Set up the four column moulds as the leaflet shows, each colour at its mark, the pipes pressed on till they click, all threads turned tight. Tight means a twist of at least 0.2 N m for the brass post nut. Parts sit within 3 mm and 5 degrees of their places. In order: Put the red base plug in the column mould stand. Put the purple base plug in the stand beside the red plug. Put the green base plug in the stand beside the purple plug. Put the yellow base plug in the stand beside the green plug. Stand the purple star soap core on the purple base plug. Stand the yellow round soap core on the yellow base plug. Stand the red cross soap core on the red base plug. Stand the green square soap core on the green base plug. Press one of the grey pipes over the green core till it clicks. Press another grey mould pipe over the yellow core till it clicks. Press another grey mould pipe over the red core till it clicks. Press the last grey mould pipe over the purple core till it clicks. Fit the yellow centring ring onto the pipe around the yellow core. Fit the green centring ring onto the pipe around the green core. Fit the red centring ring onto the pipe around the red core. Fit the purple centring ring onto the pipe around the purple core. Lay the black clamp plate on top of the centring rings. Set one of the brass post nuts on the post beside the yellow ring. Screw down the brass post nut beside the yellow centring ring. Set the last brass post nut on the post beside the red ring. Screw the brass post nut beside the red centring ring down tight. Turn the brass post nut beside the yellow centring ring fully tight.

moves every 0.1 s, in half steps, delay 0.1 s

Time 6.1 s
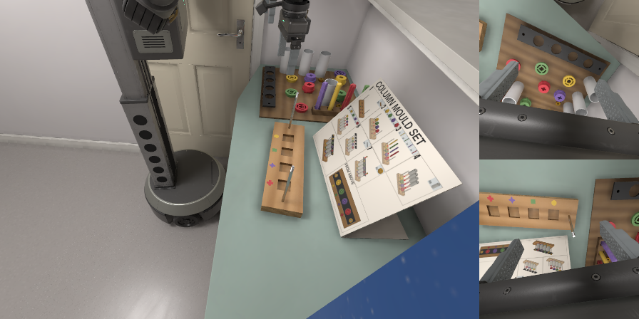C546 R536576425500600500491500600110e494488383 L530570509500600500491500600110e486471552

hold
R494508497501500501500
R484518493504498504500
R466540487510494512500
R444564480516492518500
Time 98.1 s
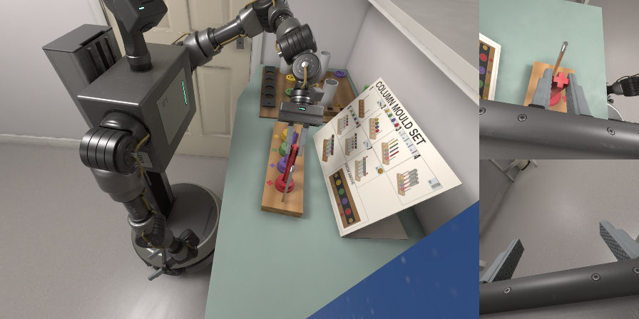C546 R404777341419537455469539587110e425695348 L538607360486570431402500520020e529554471

L500512500
L500510500
L500510500
L500510500
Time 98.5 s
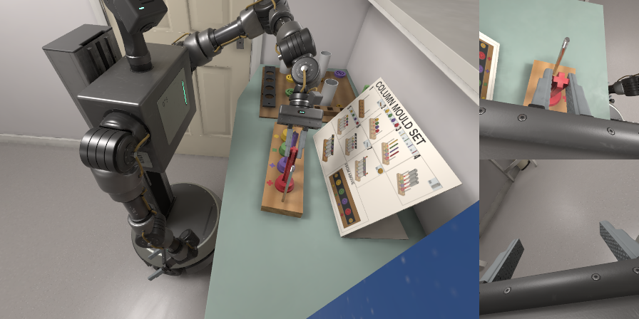C546 R404777341419537455469539587110e425695348 L538610360486570430402500520020e530555471

L500510500
L500510500
L500508500
L499506501
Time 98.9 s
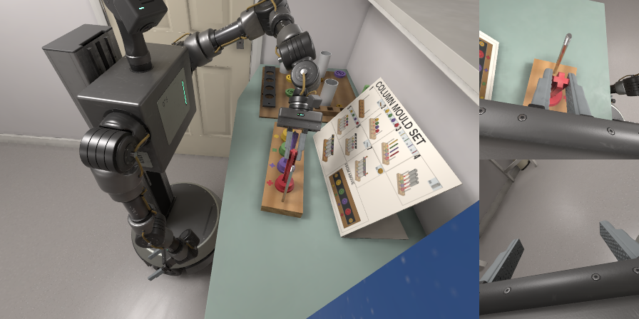C546 R404777341419537455469539587110e425695348 L538612360486570430402500520020e530556470

hold
hold
hold
L500500500500500500500
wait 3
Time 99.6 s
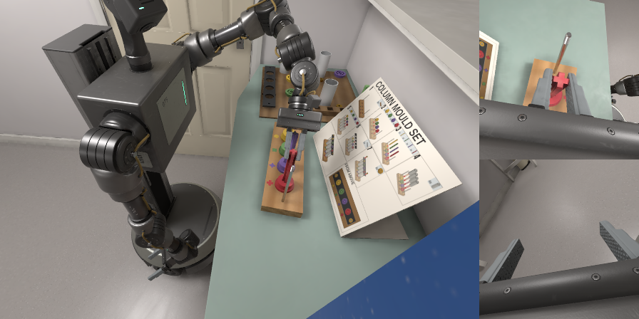C546 R404777341419537455469539587110e425695348 L538612360486570430402500520020e530556471

L500500500500500500510
L500500500500500500509
hold
hold
hold
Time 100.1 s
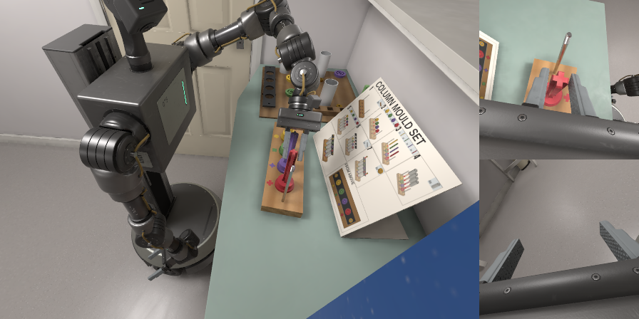C546 R404777341419537455469539587110e425695348 L538612360486570430402500520029e531556471

hold
hold
hold
L500488500501500501500
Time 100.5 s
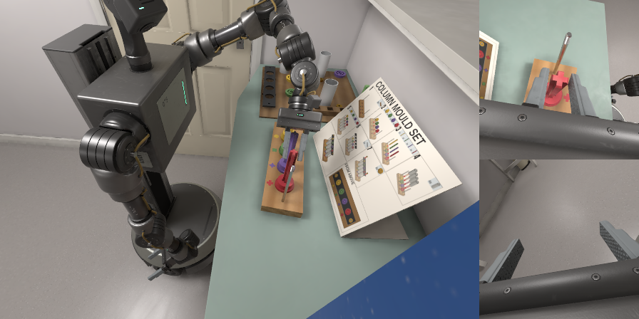C546 R404777341419537455469539587110e425695348 L538612360486570430402500520029e531556471

L500472500
L500456500
L503452506
L519458521500494500500
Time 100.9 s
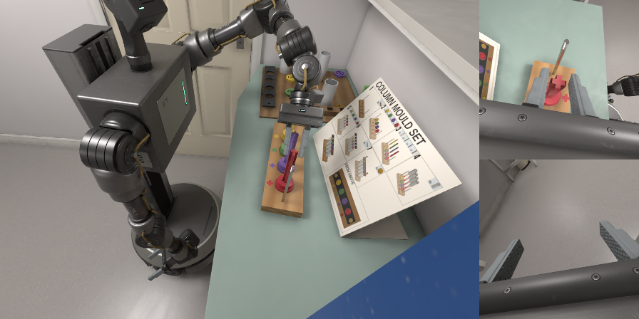C546 R404777341419537455469539587110e425695348 L538605360485570431402500520029e528552471

L538468541500486500500
L563474570497476500500
L580478590494468500500
L592482603493460499500
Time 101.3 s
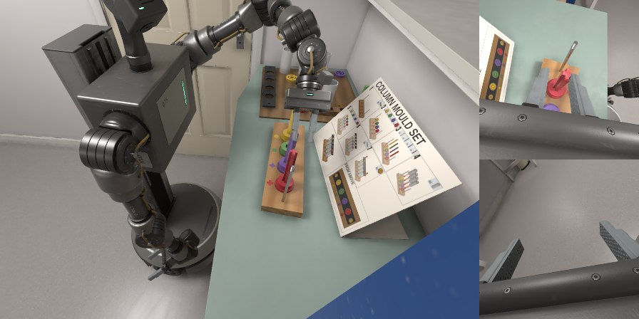C546 R404777341419537455469539587110e425695348 L547599370494570428400500508029e528551483

L595486606493454499500
L596486608493448499500e487498590
L596488608493444499500e483496583
L594490611491442497500e481500576
